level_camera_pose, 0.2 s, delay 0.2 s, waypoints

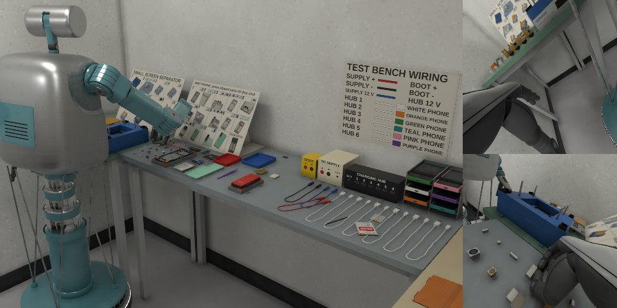R -352 746 2078, -15 96 -25, -85 0 53, 0, tips 17 35 106, 19 55 108, 7 43 69. L -938 823 1930, 0 100 0, -44 0 -90, 96, tips 15 12 123, 21 -106 124, 4 -106 125. Base. Camera 1543, 0 36 93, 100 1 0
R412687770485596475415500553000t500500500i500500500m500500500 L266706733500600500456500410096t500500500i500500500m500500500 B500500500

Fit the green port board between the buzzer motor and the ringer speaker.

R412684770485596476415500552000t500503499i500498499m500500498 L266706733500600500455500411096
